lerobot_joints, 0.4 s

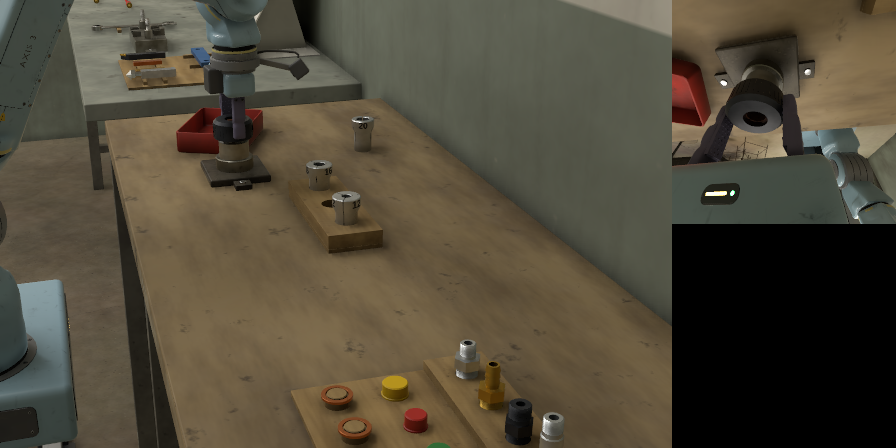R joints 17 22 53 109 -40 70 -159, 452 178 79, 0 -1 -100, 8 -100 1, 57. Torso joints 386. Camera 203 -1179 489, 26 89 -38, 96 -28 -1
{"j1.pos": 17.1, "j2.pos": 21.7, "j3.pos": 53.3, "j4.pos": 109.1, "j5.pos": -39.8, "j6.pos": 69.9, "j7.pos": -158.5, "grip.pos": 79, "t1.pos": 386.1}

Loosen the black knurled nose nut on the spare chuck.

{"j1.pos": 16.4, "j2.pos": 20.6, "j3.pos": 51.8, "j4.pos": 109.9, "j5.pos": -38.8, "j6.pos": 69.4, "j7.pos": -152.6, "grip.pos": 99, "t1.pos": 386.0}
